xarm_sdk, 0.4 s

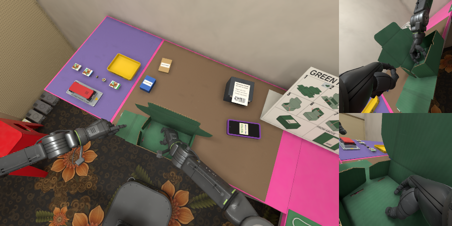R 536 27 817, -16 41 -90, 94 35 -1, 22, tips 13 16 105, 12 65 105, 5 36 62, -9 33 55, -18 33 50. L 469 215 908, 34 -19 -92, -74 55 -39, 0, tips 27 -66 79, 24 -92 102, 4 -34 54, -9 -32 50, -19 -32 46. Base. Camera 430 -40 1556, 30 10 -95, 39 -92 2
right.set_servo_cartesian([536.0, 27.4, 817.2, -179.6, -26.2, 110.3])
right.set_gripper_position(232)
right.move_thumb(12.8, 16.0, 104.6)
right.move_index(12.2, 64.7, 105.1)
right.move_middle(5.3, 36.5, 62.5)
right.move_ring(-8.6, 33.4, 55.3)
right.move_little(-18.1, 32.9, 50.0)
left.set_servo_cartesian([469.4, 215.0, 908.5, -157.1, 2.7, -125.3])
left.set_gripper_position(0)
left.move_thumb(27.4, -65.7, 79.1)
left.move_index(24.3, -92.3, 102.1)
left.move_middle(4.2, -34.1, 53.8)
left.move_ring(-8.6, -31.7, 49.5)
left.move_little(-18.6, -31.7, 45.8)
base.move(0.0, 0.0, 0.0)

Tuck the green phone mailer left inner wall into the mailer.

right.set_servo_cartesian([536.7, 27.5, 808.0, -179.9, -26.0, 110.3])
right.set_gripper_position(248)
right.move_thumb(6.8, 16.0, 104.6)
right.move_index(12.2, 66.8, 106.2)
right.move_middle(5.2, 36.6, 61.9)
right.move_ring(-8.7, 33.5, 55.0)
right.move_little(-17.9, 33.0, 50.3)
left.set_servo_cartesian([463.3, 224.1, 906.5, -150.6, 0.4, -114.4])
left.move_thumb(27.5, -65.5, 79.9)
left.move_middle(4.2, -34.1, 53.7)
left.move_ring(-8.6, -31.7, 49.4)
left.move_little(-18.1, -31.5, 46.3)
